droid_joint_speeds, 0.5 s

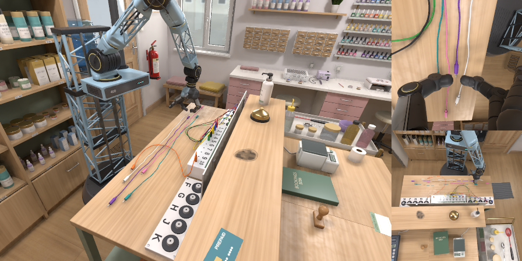R joints -6 44 39 127 -53 31 -106, 439 313 54, -6 -2 -100, -97 -22 6, 14, tips 0 -20 158, 30 125 157, 0 17 160, -30 124 157. Torso joints 592. Camera 1168 -727 682, -46 72 -52, 83 56 4

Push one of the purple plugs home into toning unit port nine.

[-0.06, 0.08, -0.13, 0.01, -0.13, -0.12, 0.08, 0.91, 0.000, 0.000, 0.000, 0.000, 0.000, 0.000, 0.000, 0.000, 0.000, 0.000, 0.000, 0.000, 0.000]
